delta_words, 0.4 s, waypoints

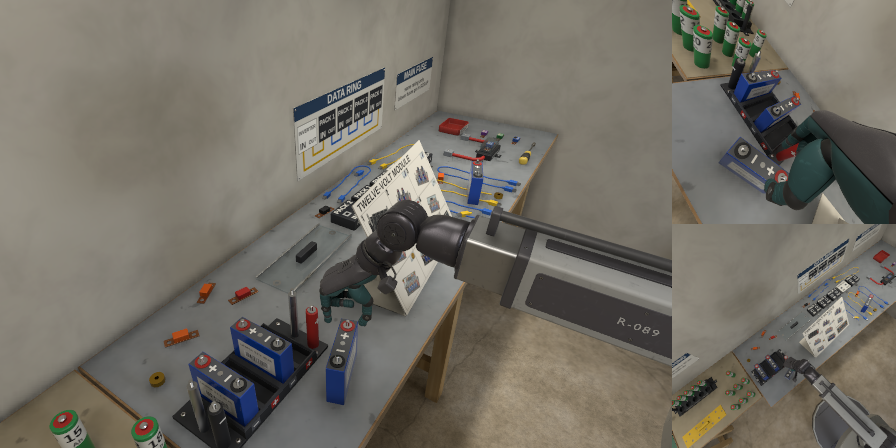R 15 596 585, 11 99 -2, -97 11 23, 28, tips 15 15 122, 15 80 123, 6 36 87, -8 31 79, -18 32 70. Base. Camera 762, 0 55 83, 100 0 0

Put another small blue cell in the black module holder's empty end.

R left 3 down 74 near 3 tipaway 0 open 1t500500500i500500500m500499499r500500499l500501501 B500500500
